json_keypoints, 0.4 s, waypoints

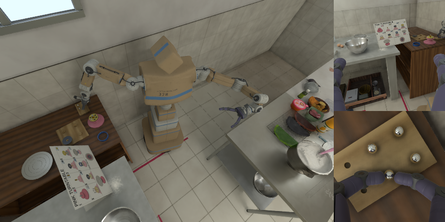R -132 -746 16, -10 -39 -91, -97 25 0, 12, tips 0 -14 130, 0 14 131. L 435 291 368, 8 -99 -7, -100 -7 -5, 126, tips 0 75 146, 0 -74 147. Base. Camera 786 -300 1235, -48 20 -85, 27 96 7
{"right": {"points": [-120.1, -698.9, 125.3, -116.8, -750.3, 15.8, -147.5, -742.3, 15.7], "thumb": [0.0, -14.1, 130.3], "index": [0.0, 14.2, 131.3]}, "left": {"points": [425.9, 410.6, 376.6, 362.1, 286.0, 364.8, 507.7, 296.5, 371.7], "thumb": [0.0, 74.5, 146.0], "index": [0.0, -74.1, 146.5]}, "base": [0.0, 0.0, 0.000]}

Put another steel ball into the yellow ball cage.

{"right": {"points": [-120.1, -698.9, 125.3, -122.5, -748.8, 15.8, -141.8, -743.8, 15.7], "thumb": [0.0, -14.2, 129.1], "index": [0.0, 9.7, 129.2]}, "left": {"points": [425.9, 410.8, 376.6, 362.1, 286.2, 364.7, 507.7, 296.7, 371.7]}, "base": [0.1, 0.2, 0.000]}
